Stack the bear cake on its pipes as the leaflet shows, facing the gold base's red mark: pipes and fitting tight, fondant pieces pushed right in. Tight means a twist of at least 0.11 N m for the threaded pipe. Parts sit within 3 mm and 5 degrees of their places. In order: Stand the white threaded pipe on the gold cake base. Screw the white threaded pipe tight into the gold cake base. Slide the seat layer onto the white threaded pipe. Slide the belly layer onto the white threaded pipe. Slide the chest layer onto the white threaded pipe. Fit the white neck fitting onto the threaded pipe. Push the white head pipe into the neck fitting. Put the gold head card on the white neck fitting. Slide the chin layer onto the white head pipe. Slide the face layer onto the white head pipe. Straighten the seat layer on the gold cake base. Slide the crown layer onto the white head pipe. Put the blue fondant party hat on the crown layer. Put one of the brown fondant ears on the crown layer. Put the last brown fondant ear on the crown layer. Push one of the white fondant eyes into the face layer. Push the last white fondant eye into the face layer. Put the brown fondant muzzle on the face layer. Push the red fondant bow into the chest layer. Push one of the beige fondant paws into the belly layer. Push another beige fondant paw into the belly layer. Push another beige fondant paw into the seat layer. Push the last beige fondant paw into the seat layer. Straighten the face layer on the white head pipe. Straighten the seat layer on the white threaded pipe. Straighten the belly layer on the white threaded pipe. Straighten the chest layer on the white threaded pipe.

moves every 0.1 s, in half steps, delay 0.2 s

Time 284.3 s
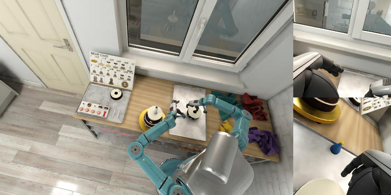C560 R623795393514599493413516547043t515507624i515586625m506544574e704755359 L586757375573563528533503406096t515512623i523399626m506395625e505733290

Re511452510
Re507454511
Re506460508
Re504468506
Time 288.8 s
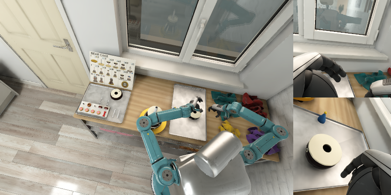C560 R666785378510599488440516578039t515510624i515584625m507544574e731728318 L625747376578563496493503400063t515492624i524414626m506414626e517725331

B505515420
B504515420
B504515420
B504515421
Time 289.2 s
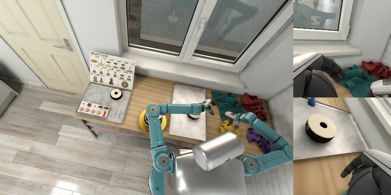C560 R688785361506599486460515590039t515510624i515584625m507544574e736728287 L648747370574563478469503405063t515492624i524414626m506414626e532725352

B505514423
B505514426
B504513430
B503512434
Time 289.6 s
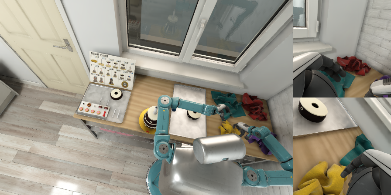C560 R705785339502599485483515597039t515510624i515584625m507544574e734728255 L669747357567563460446503416063t515492624i524414626m506414626e552725369

B503512438
B503511443
B503510449
B503508455
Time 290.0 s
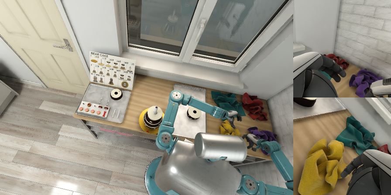C560 R716785317499599485504515599039t515510624i515584625m507544574e726728229 L684747343557563447430503429063t515492624i524414626m506414626e571725379

B502507462
B501506469
B501505476
B501503483
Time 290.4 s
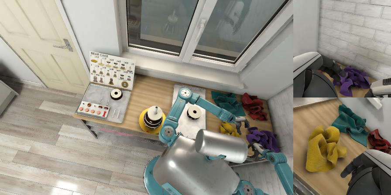C560 R720786302497599485518515597039t515510624i515584625m507544574e717728213 L692747331548563439420503440063t515492624i524414626m506414626e586725383

B500501491
hold
hold
hold
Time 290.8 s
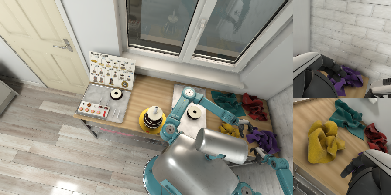C560 R721786296496599485523515596039t515510624i515584625m507544574e713728207 L694747327545563437417503444063t515492624i524414626m506414626e592726384

hold
hold
R485502514503504503500 L486508514501494504500
R467506533508510507500 L471518532500486511500
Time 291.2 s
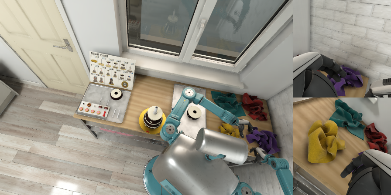C560 R721785296496599485523515596039t515510624i515584625m507544574e713728207 L694747327545563437417503444063t515492624i524414626m506414626e592726384

R441510558514518514500 L449532558499474521500
R420512575521524518500 L432546578498464529500e444490527
R405516583524530521500 L419556590498458535500e437486526
R398516584528532523500 L413560594497456539500e439488521
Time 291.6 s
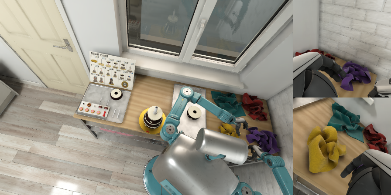C560 R714787303490599491530511595039t515510624i515584625m507544574e715729211 L688751334546567441424496436063t515492624i524414626m506414626e587726387

R402516579528532523500 L414560592497456539500e445492517
R404516572525532524500 L418560587499458538500e453494513
R404518572525532524500 L421558584499458538500e461496509
R403518576528534523500 L421558584497458537500e466498507
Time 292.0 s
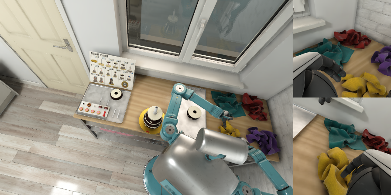C560 R692790321475596514549500587039t515510624i515584625m507544574e719735224 L670764354544577454451478416063t515492624i524414626m506414626e574724392

R401518575528534523500 L421558584497460537500e468502506
R398520576527534525500 L420560586499460538500e473506505
R395520581529536525500 L420560588499458538500e475508504
R390522582529536525500 L419562590497456537500e482510502
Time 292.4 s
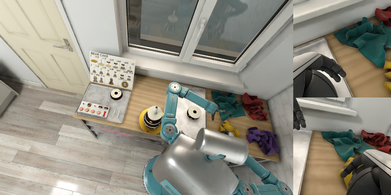C560 R670793338465585538568496573039t515510624i515584625m507544574e717751244 L653777372534587465486467406063t515492624i524414626m506414626e565724393

R393520579530534523500 L424556583498460535500
R403518569527532520500 L435550570499466532500
R429514551520524516500e413556552 L455534548501476522500
R454508533511514510500 L475518527500486513500
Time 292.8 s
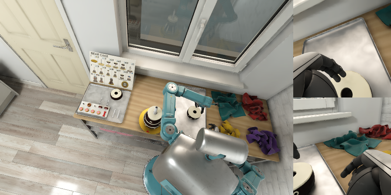C560 R647797356463568564585497552039t515510624i515584625m507544574e699773265 L635790391519594471524467409063t515492624i524414626m506414626e561726394

R479504516507506505500 L492508512
R494502504
R500500500500500500500 L500500500502500501500
hold
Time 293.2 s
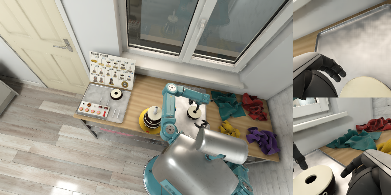C560 R636798364466557575591500541039t515510624i515584625m507544574e686782273 L628795398512595473539470413063t515492624i524414626m506414626e561728394

R500500500
hold
Re489514490
Re476530477
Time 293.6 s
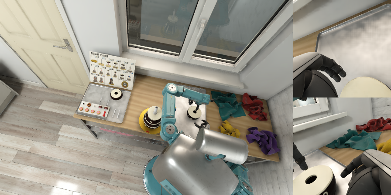C560 R636798364466557575591500541039t515510624i515584625m507544574e685782273 L628795399512596473539471413063t515492624i524414626m506414626e561728394

Re470536472
Re474528478
hold
hold
